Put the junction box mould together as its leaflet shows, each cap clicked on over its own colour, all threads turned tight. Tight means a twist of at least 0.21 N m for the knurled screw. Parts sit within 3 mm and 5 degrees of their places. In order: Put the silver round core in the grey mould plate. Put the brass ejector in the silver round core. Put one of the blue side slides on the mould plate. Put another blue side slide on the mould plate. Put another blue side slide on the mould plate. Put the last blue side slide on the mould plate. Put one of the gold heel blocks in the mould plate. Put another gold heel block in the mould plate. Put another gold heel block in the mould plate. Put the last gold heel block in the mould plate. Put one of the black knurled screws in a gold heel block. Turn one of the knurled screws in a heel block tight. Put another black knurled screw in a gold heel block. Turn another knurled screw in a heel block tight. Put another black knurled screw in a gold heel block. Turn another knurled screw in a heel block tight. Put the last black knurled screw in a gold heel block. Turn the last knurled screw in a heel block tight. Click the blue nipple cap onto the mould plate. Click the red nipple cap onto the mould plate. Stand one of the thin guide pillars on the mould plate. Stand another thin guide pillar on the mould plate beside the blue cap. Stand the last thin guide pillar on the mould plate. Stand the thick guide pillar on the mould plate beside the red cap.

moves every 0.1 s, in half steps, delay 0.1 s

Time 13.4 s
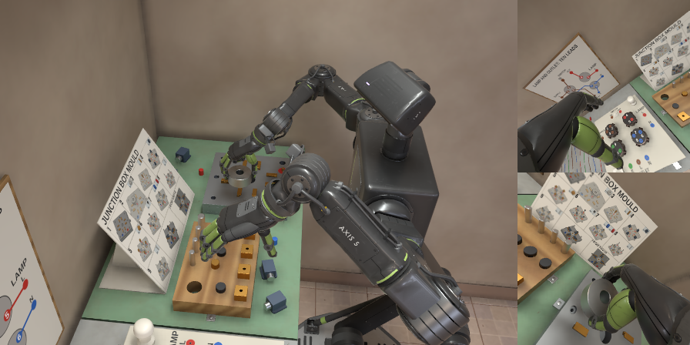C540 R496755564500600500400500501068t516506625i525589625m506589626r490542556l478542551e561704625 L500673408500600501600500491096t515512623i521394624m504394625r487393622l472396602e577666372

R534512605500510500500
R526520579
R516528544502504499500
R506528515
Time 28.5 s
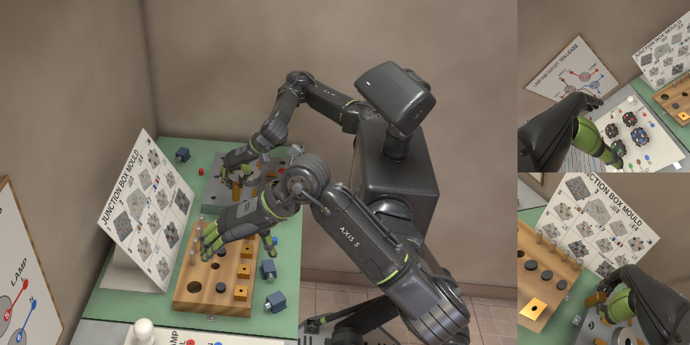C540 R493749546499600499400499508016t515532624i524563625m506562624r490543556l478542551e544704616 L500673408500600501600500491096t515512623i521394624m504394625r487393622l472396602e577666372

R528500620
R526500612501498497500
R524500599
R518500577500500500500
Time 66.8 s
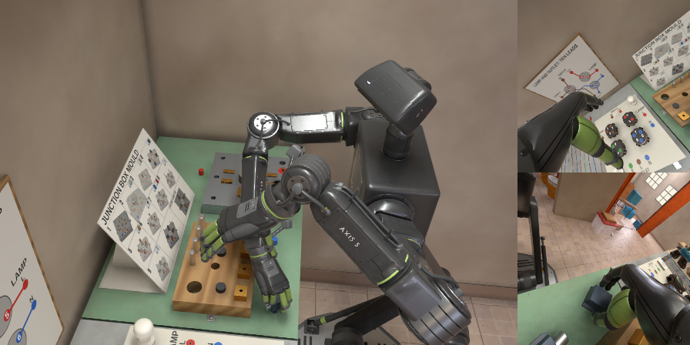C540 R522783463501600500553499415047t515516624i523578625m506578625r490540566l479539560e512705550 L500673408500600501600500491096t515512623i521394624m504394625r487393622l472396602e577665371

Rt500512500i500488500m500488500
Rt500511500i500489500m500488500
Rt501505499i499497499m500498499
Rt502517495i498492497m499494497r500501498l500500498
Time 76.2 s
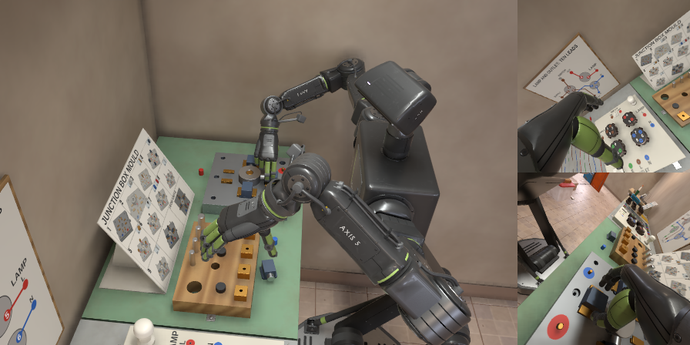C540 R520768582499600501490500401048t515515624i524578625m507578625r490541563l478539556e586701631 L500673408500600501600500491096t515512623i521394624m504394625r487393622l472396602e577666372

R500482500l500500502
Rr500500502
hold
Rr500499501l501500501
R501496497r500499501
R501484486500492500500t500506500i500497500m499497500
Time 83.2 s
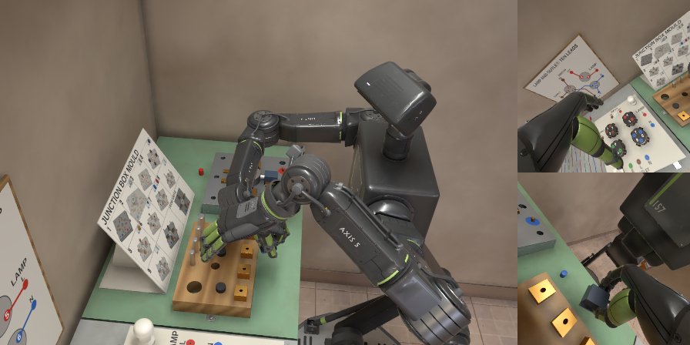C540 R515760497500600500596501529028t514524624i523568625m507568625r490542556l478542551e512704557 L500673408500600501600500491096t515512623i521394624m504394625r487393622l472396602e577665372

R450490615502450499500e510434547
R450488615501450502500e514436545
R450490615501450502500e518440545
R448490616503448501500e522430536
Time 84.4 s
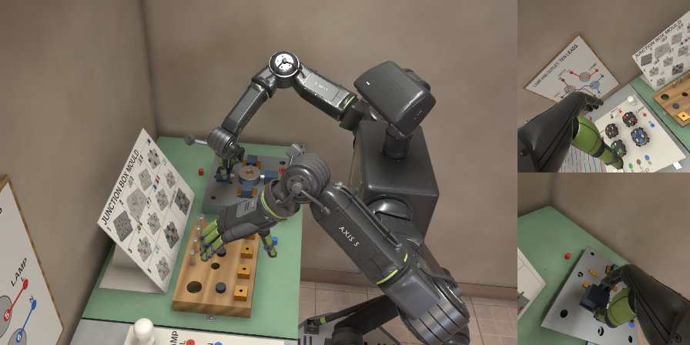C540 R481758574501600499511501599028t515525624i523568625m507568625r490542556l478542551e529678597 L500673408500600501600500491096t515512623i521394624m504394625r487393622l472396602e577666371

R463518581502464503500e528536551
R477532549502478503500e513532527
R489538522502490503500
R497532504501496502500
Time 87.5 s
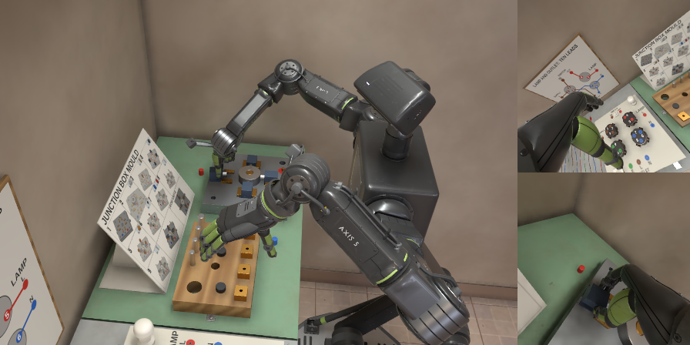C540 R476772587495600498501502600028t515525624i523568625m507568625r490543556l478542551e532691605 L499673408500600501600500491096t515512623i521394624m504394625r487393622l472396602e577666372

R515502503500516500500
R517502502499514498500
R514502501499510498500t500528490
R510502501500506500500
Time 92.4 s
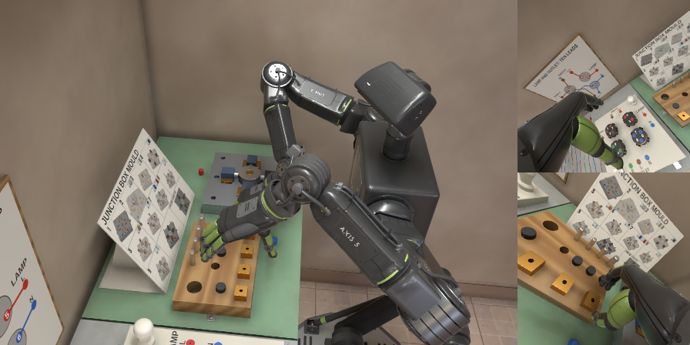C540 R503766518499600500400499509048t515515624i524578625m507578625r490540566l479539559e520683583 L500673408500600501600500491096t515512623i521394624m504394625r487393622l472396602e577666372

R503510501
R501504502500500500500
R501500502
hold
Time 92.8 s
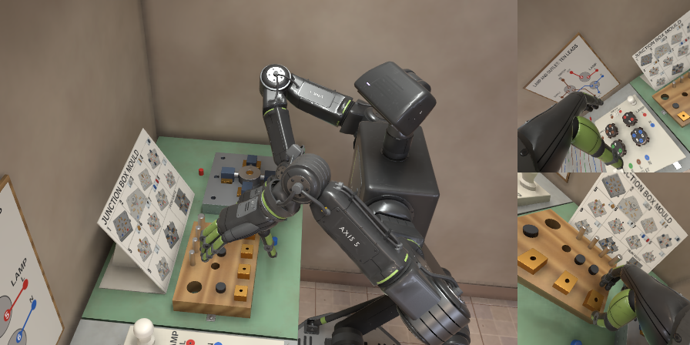C540 R503768517500600500400500509048t515515624i524578625m507578625r490540566l479539559e520684583 L500673408500600501600500491096t515512623i521394624m504394625r487393622l472396602e577666372

hold
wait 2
R503510501497500499500
R503522501
R503528501
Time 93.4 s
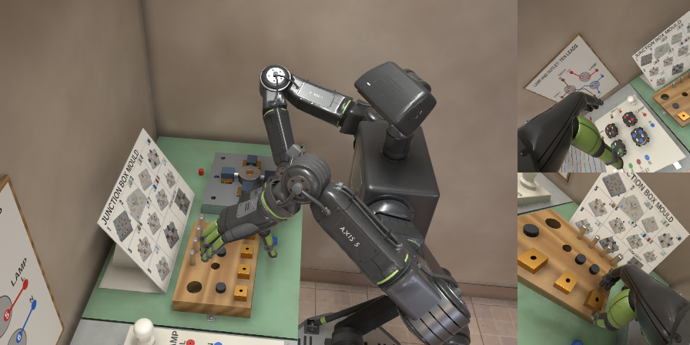C540 R504770517500600499400500509048t515515624i524578625m507578625r490540566l479539559e519686583 L500673408500600501600500491096t515512623i521394624m504394625r487393622l472396602e577666372

R502524499
R503514501
R503504501
hold
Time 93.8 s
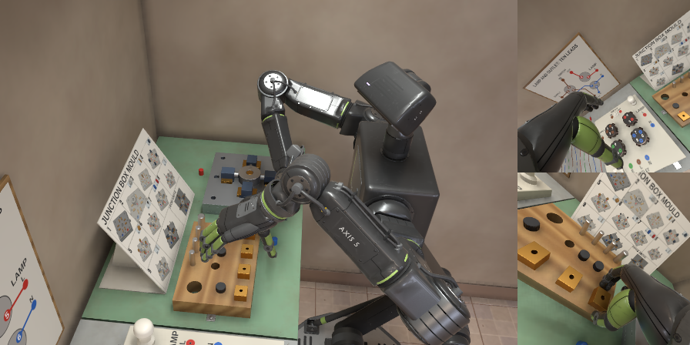C540 R504774517500600499400500509048t515515624i524578625m507578625r490540566l479539559e518689582 L500673408500600501600500491096t515512623i521394624m504394625r487393622l472396602e577666372

hold
Rt500506500i500494500m500494500
Rt500512500i500488500m500488500
Rt500512500i500488500m500488500
Rt500510500i500495500m500495500
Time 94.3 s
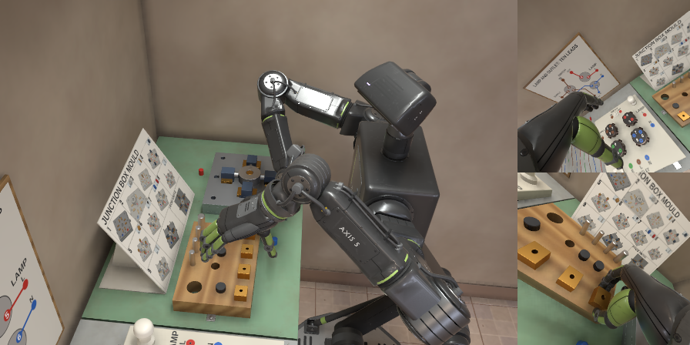C540 R504774517500600499400500509031t515524624i524570626m507570626r490540566l479539559e518689582 L500673408500600501600500491096t515512623i521394624m504394625r487393622l472396602e577666372

Rt501504499i499498499m499498499
Rt502515496i499493498m499493497r500500497l500500498
Rt503525492i498487496m499488495
Rt502525492i499486496m500487495r500500497l501500497
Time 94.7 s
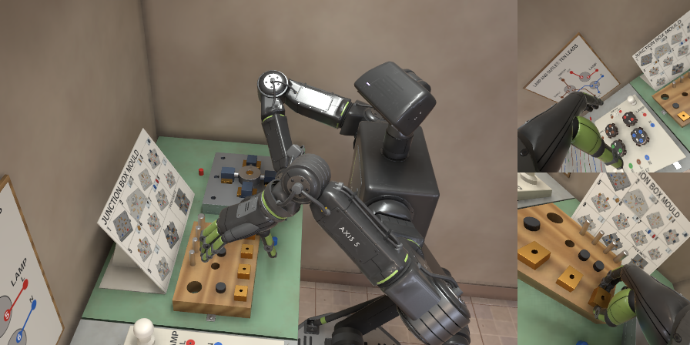C540 R504774517500600499400500509029t515525624i523570626m506570625r490540564l479539558e518689582 L500673408500600501600500491096t515512623i521394624m504394625r487393622l472396602e577666372

R501498502t502527491i498483496m500485495r500500497
Rl501501498
Rr500500497l500500498
Rr500500497l500500498
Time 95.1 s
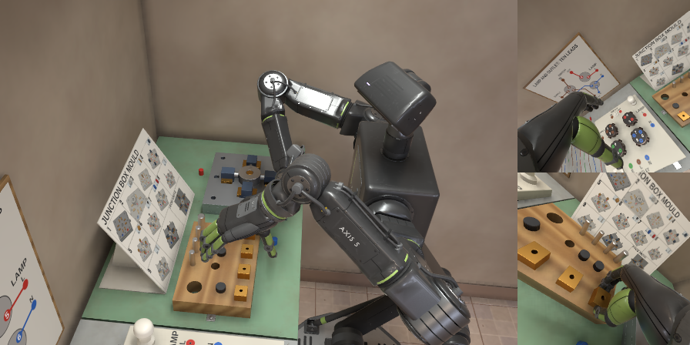C540 R504774517500600499400500509028t515525624i523568626m507568625r491540561l479540555e518689582 L500673408500600501600500491096t515512623i521394624m504394625r487393622l472396602e577666372

hold
R504496503i499485495r500501497l500501498
R504480503
R502458503
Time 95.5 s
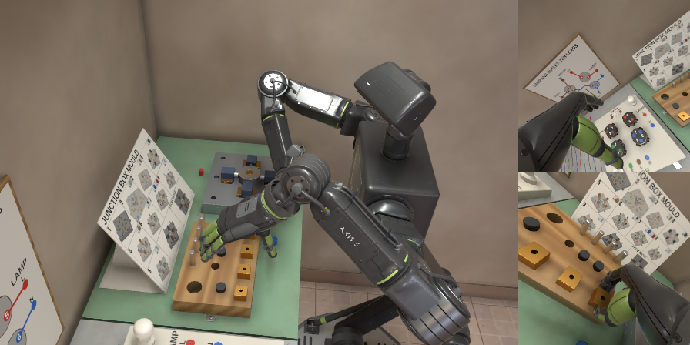C540 R504773517500600499400500509028t514525624i524568625m507569625r491541557l479540553e519688582 L499673408500600501600500491096t515512623i521394624m504394625r487393622l472396602e577666372

R501430506r499501499l500501499
R498418517
R488434557
R478462600t504528490i498486496r500502499l500501499e574474603
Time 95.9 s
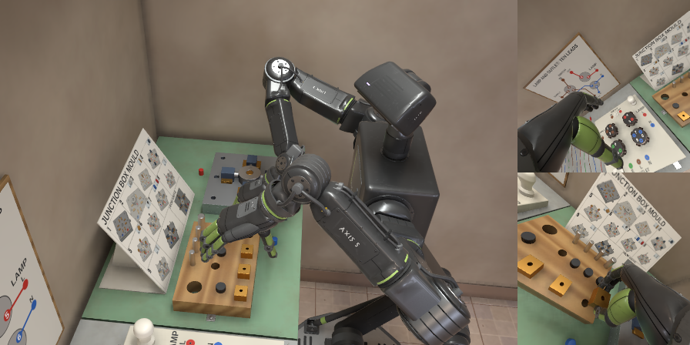C540 R502758522500600499400500509028t514525624i524568625m507568625r490542557l478541552e525678591 L500673407500600501600500491096t515512623i521394624m504394625r487393622l472396602e577666372

R473484623e591494617
R473492628500498500500e601512611
R476496628e610538606
R482494627e619554598
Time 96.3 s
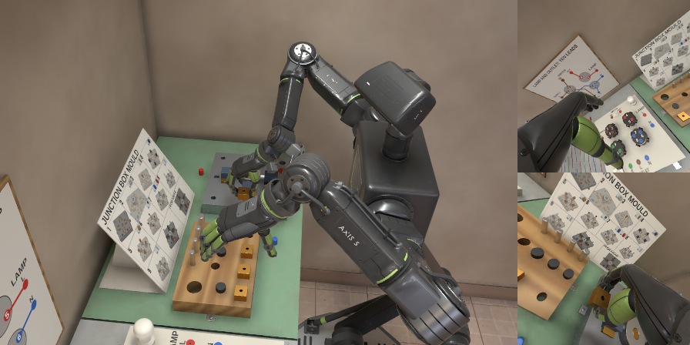C540 R496756549500600499400500508028t515525624i524568625m507568625r490543556l478542551e547681615 L500673408500600501600500491096t515512623i521394624m504394625r487393622l472396602e577666372

R492496628500500500500e623558580
R500498631e624554561
R509498630e625556547
R518500630
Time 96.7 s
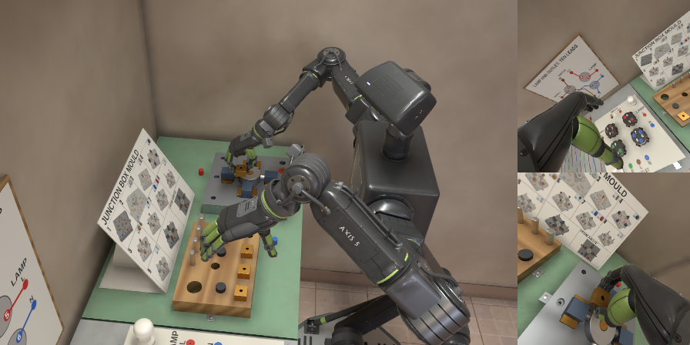C540 R496756577500600499400500508028t515525624i524568625m507568625r490543556l478542551e574693629 L500673408500600501600500491096t515512623i521394624m504394625r487393622l472396602e577666372

R527502629500498500500
R531502625
R532506618503498501500
R528516603
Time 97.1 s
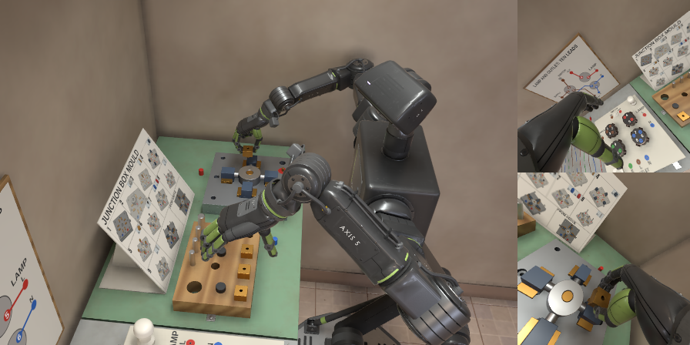C540 R502758605500600499400500508028t515525624i524568625m507568625r490543556l478542551e597703631 L500673408500600501600500491096t515512623i521394624m504394625r487393622l472396602e577666372

R519532567
R508542530
R502538508
R500526500500500500500
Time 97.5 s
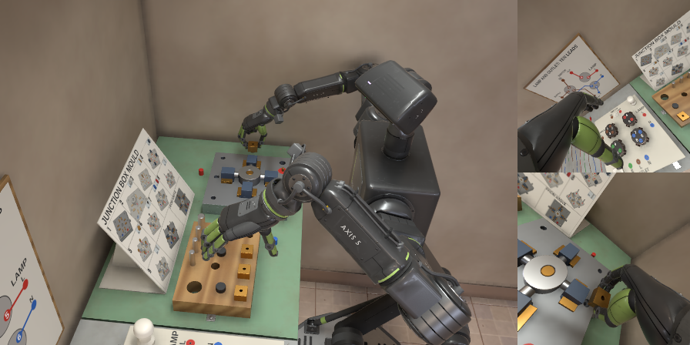C540 R505765614500600500400500507028t515525624i524568625m507568625r490543556l478542551e601704631 L500673408500600501600500491096t515512623i521394624m504394625r487393622l472396602e577666372

R499514498
R501508497
R502504499
hold
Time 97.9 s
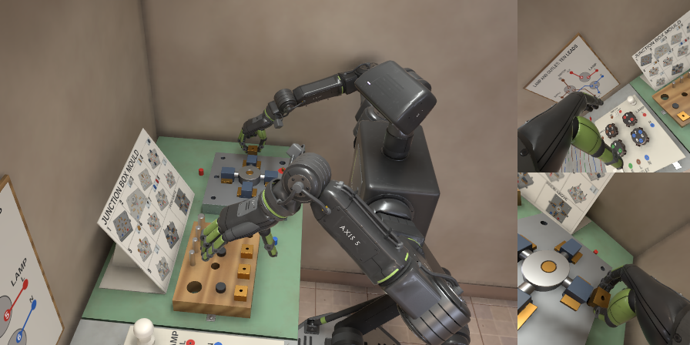C540 R505769614500600500400500507028t515525624i524568625m507568625r490543556l478542551e601704631 L500673408500600501600500491096t515512623i521394624m504394625r487393622l472396602e577666372

hold
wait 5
R499496498
R498496497
hold
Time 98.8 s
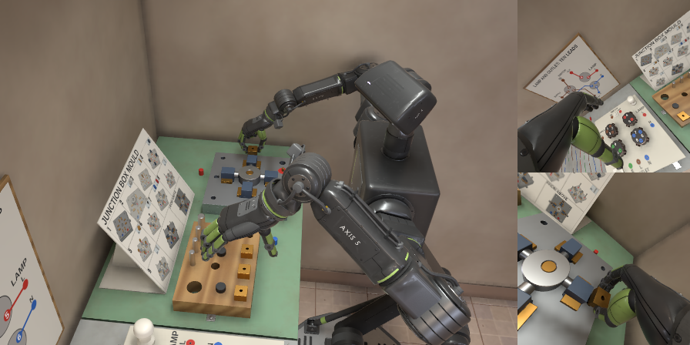C540 R504769614500600500400500507028t515525624i524568625m507568625r490543556l478542551e600704631 L500673408500600501600500491096t515512623i521394624m504394625r487393622l472396602e577666372

hold
hold
R502504495
R502508492500502500500
R502508492501504502500
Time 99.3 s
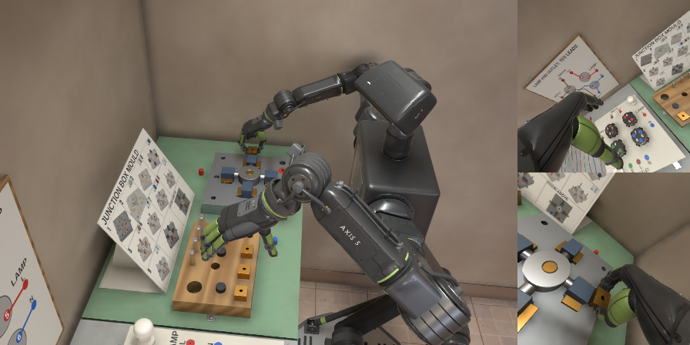C540 R505770613500600500400500508028t515525624i524568625m507568625r490543556l478542551e600704631 L500673408500600501600500491096t515512623i521394624m504394625r487393622l472396602e577666372

R502504495
hold
Rt505528490
R501498497
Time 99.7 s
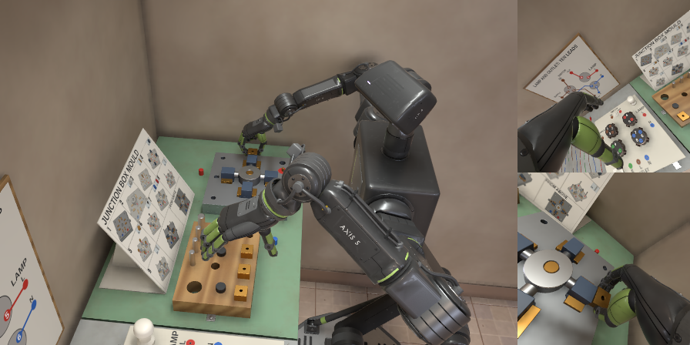C540 R505771613499600500400499509028t515525624i524568625m507568625r490543556l478542551e600704631 L500673408500600501600500491096t515512623i521394624m504394625r487393622l472396602e577666372

hold
hold
R502500499
R502502499499500498500
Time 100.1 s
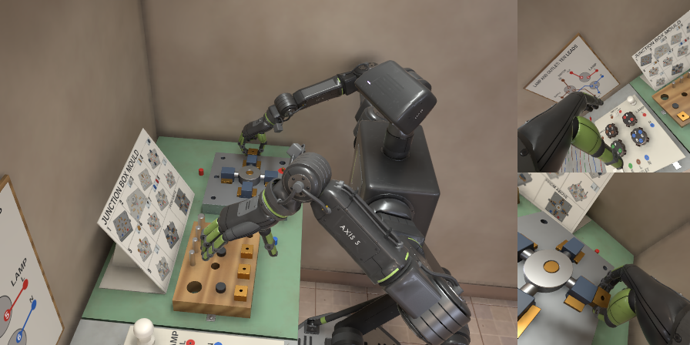C540 R505771613499600500400499509028t516525624i524568625m507568625r490543556l478542551e600704631 L500673408500600501600500491096t515512623i521394624m504394625r487393622l472396602e577666372

R502504499
R502504499
R502504499
R502506499
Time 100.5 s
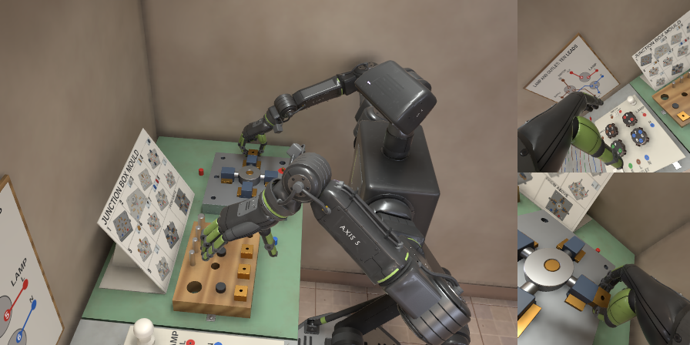C540 R505772613500600500400500509028t516525624i524568625m507568625r490543556l478542551e600704631 L500673408500600501600500491096t515512623i521394624m504394625r487393622l472396602e577666372

Rt502528491
hold
hold
hold
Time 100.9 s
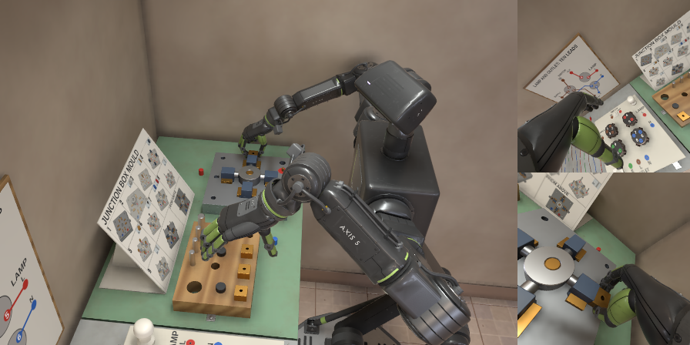C540 R505773613500600500400500509028t516525624i524568625m507568625r490543556l478542551e599704631 L500673408500600501600500491096t515512623i521394624m504394625r487393622l472396602e577666372

R499500498
R499504498
R502506499
R502504499
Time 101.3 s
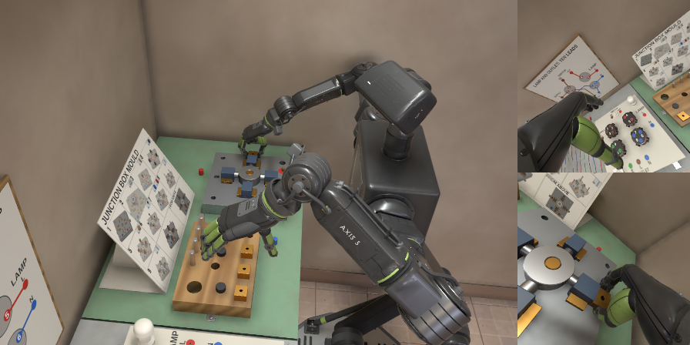C540 R505774613500600500400500509028t515525624i524568625m507568625r490543556l478542551e599704631 L500673408500600501600500491096t515512623i521394624m504394625r487393622l472396602e577666372

R501502497
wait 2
Rt502522493i498489497m499490496
Rt501508498i499496499m500496499
Rt500499500i500501500m500501500
Rt500497500i501503500m500503500
Rt500495500i500505500m500505500
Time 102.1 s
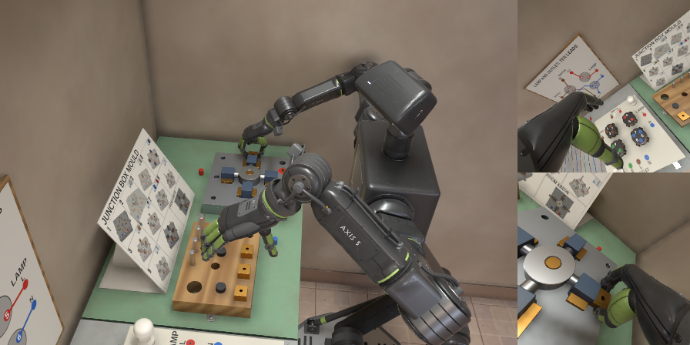C540 R505774613500600500400500509031t515523624i524569626m507569626r490543556l478542551e599704631 L500673408500600501600500491096t515512623i521394624m504394625r487393622l472396602e577666372

R500498500t500491500i500509500m500509500r500498504l500498504
R500486500t500494500i500506500m500507500r500499503l500499503
R500474500i500503500m500503500r500498506l501498505
R502470499r500499504l500500503
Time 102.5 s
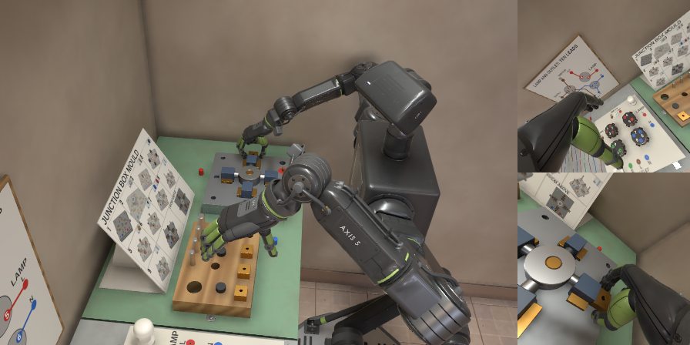C540 R505773613500600500400500509047t515516624i524578626m507578626r490542559l478541554e599704631 L500673408500600501600500491096t515512623i521394624m504394625r487393622l472396602e577666372

R502472499t500501500r500500504l500500503
R500482500m499500500r500500502l500500502
R500492500r500500502
Rr500500502
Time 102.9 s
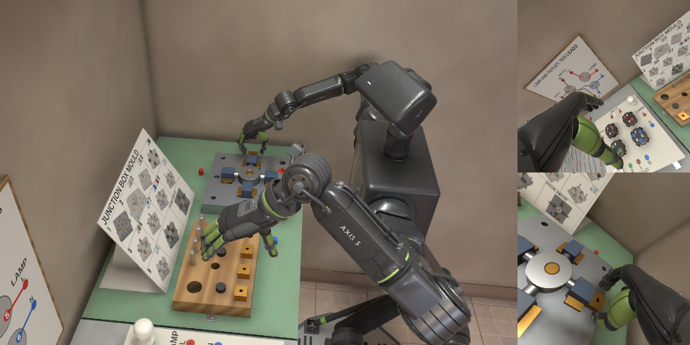C540 R505769613500600500400500509046t515516624i524578626m506578626r490541564l478540558e601704631 L500673408500600501600500491096t515512623i521394624m504394625r487393622l472396602e577666372

Rr500500502l501500501
R499494498t500499500i500501500m500501500r500499501
R497478486r500499501
R492462465l500499501
R484468431
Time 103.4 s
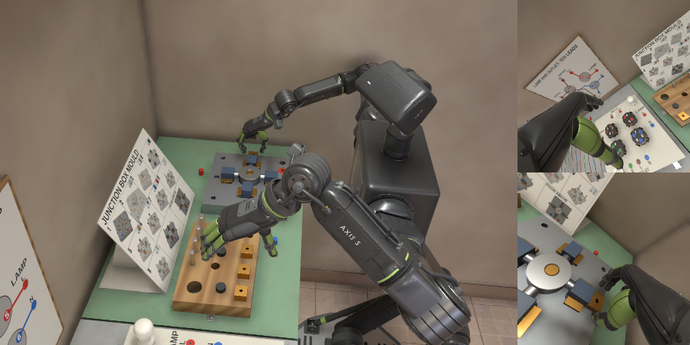C540 R505766611500600500400500509047t515516624i524578626m506578626r490540566l479540559e600703631 L500673408500600501600500491096t515512623i521394624m504394625r487393622l472396602e577666372

R475484399502500499500
R471496383
R471496379
R473498378
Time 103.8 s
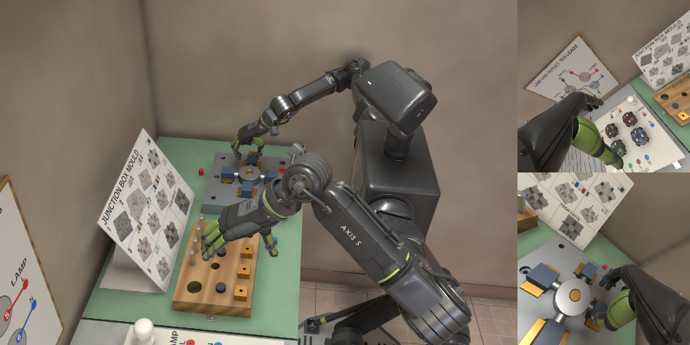C540 R499762589500600501400500509048t515516624i524578626m506579626r490540566l479539560e581699631 L500673408500600501600500491096t515512623i521394624m504394625r487393622l472396602e577666372

R475498379
R483498379e375478458
R490500377
R497500376500502500500
